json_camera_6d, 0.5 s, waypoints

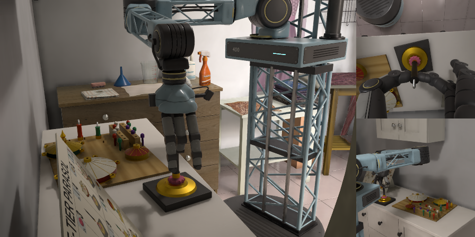R -6 79 912, 2 96 29, 23 28 -93, 11, tips 0 -21 158, 30 94 177, 0 13 159, -30 95 176. Base. Camera 1283, -2 -95 -30
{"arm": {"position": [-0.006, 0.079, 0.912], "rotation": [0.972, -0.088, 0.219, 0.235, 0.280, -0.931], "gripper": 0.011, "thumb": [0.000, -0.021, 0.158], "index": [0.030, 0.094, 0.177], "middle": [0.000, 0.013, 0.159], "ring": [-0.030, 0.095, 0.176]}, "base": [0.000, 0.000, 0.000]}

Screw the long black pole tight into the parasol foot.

{"arm": {"position": [-0.010, 0.079, 0.912], "rotation": [0.833, 0.145, -0.533, -0.552, 0.258, -0.793], "gripper": 0.000, "thumb": [0.000, -0.016, 0.155], "index": [0.030, 0.094, 0.177], "middle": [0.000, 0.005, 0.155], "ring": [-0.030, 0.095, 0.176]}, "base": [0.000, 0.000, 0.000]}
